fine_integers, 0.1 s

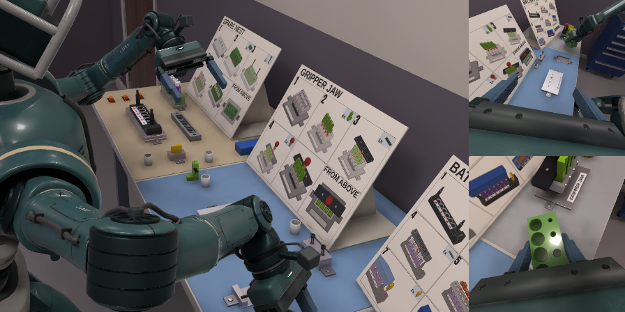R 399 -439 63, 31 -48 -82, -79 -60 6, 56. L 435 136 262, 21 -83 -52, -98 -19 -9, 110. Base. Camera 39 -939 692, 36 81 -46, 92 -40 3
39896,-43850,6323,24546,-11896,7332,5579,43470,13596,26246,17668,-15308,10718,11000,0,0,0

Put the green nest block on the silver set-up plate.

40103,-39638,8735,26880,-8542,5947,4578,43490,13636,26224,17670,-15303,10718,11000,3,2,0
